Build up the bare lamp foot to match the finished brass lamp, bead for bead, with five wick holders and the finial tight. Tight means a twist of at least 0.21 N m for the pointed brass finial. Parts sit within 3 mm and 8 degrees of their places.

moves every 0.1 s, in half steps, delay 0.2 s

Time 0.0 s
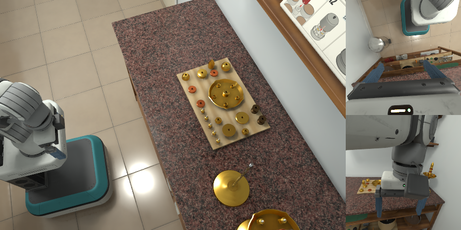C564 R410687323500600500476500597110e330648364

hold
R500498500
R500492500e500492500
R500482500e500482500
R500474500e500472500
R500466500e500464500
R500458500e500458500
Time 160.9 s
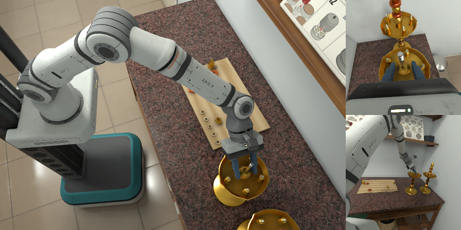C564 R552702297519574436404500472048e466609352

R499496501
R496490507
R494480519
R491466530
R486460544
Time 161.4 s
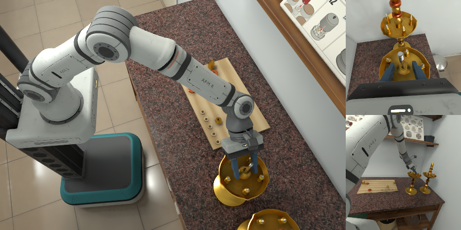C564 R552702297519574436404500472049e465608353

R480456560
R475464583500500500504
R470478600
R466498613
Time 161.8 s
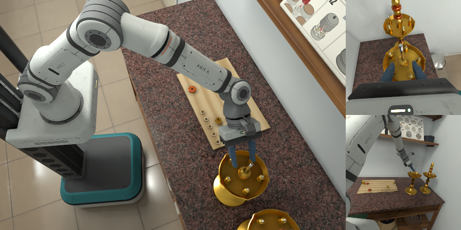C564 R550694306519574436404500472049e461603358

R462516620
R462532626
R462542626
R464552625
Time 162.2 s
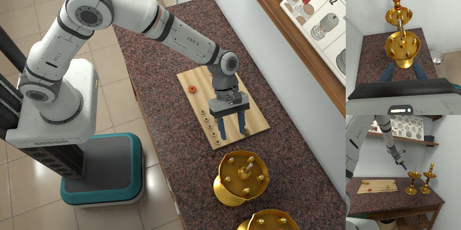C564 R543693328519574436404500472053e455597368

R464558622
R465562620
R465564617
R466568616
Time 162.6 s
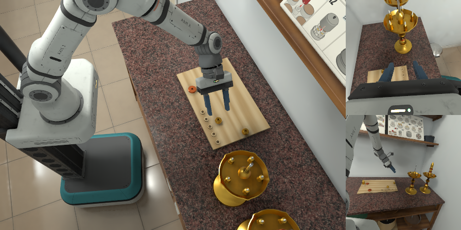C564 R535703354519574436404500472053e456598380

R468570614
R468574612
R469576607
R470576600
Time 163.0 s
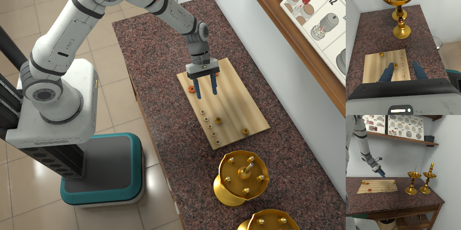C564 R529717378519574436404500472053e459605395

R472576592
R478572577
R483566560
R487556540
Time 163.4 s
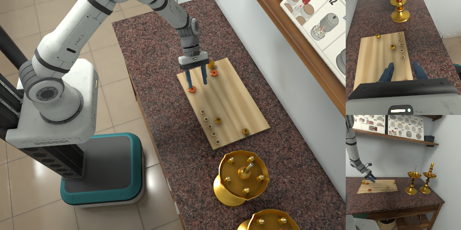C564 R522732399519574436404500472053e462616409

R491546522
R496532510
R499520504
hold
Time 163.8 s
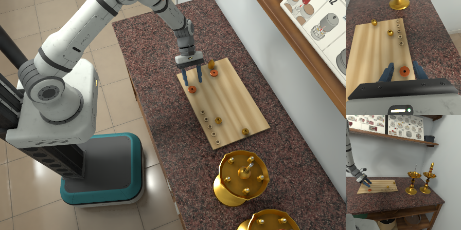C564 R520744409519574436404500472053e464625417

R499502499
hold
R500500500
hold
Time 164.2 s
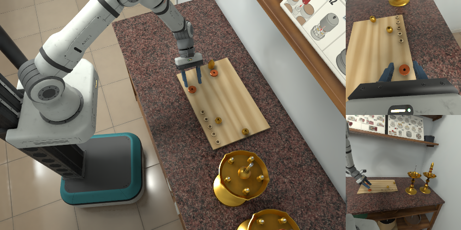C564 R520747409519574436404500472053e465627418

R500502500
R499508499
R499518499
R500530500
R501538499
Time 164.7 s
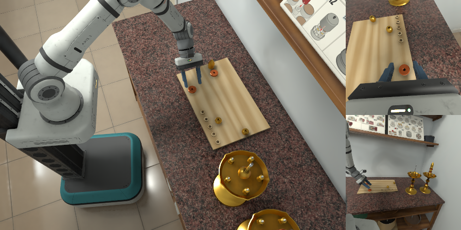C564 R520748409519575436404500472053e465627418

R501538499
R499530499
R500518500
R500508500
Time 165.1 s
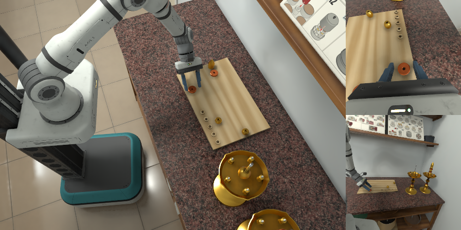C564 R520755409519574436404500472053e468633420

R500502500
hold
R499500499500500500474
hold
R500500500
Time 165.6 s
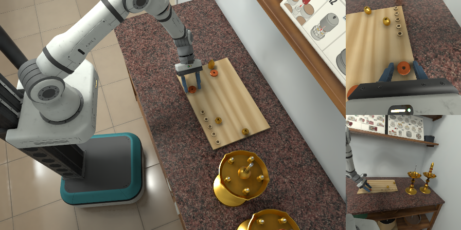C564 R520757409519574436404500472053e468635420

hold
hold
hold
hold
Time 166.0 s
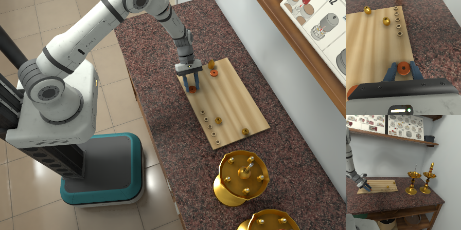C564 R520757409519574436404500472038e468635420

hold
R500490500
R500480500
R500462497
R501446493
R506426481
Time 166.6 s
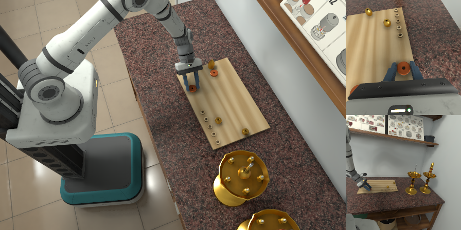C564 R520755409519575436404500472037e468633420

R510416463
R517410437
R524408418
R527406406
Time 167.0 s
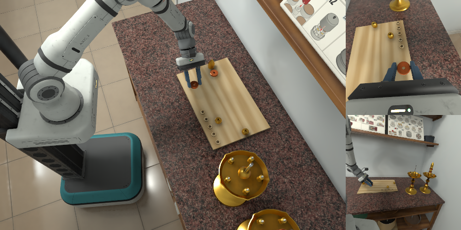C564 R521740404519575436404500472037e464623415

R527406400
R527406397
R528406396
R530408397
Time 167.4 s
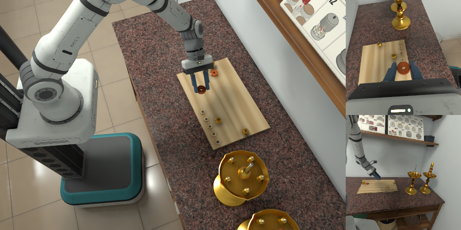C564 R527721384519575436404500472037e461609400

R531410395
R530412394
R531414393
R531416390
